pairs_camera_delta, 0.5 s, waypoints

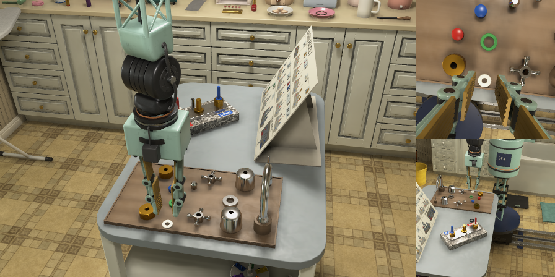R -97 154 1012, 3 82 57, 98 10 -19, 35. Base. Camera 765, -3 -83 -56

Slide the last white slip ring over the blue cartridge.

position x=+1 y=+34 z=+21 rotation rx=-0.7 ry=+0.0 rz=+0.5
